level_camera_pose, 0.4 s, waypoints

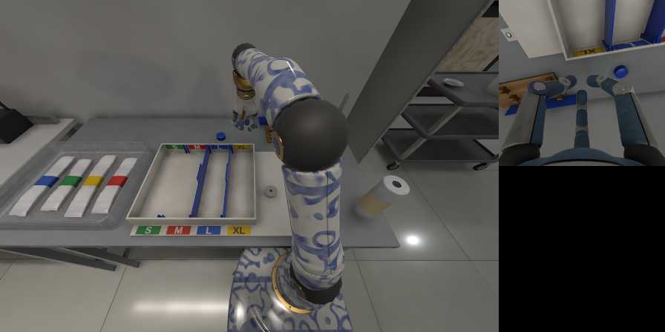R -12 415 531, -1 98 19, -78 -13 62, 19, tips 0 -18 146, 15 9 146, -15 9 146. Base. Head 0 52. Camera 570, 0 78 62, 100 0 0
R497604383499598519422487562019t500500500i500500500m500500500 B500500500 E500500

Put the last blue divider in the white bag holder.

R524602409501596530455474585020 E499499
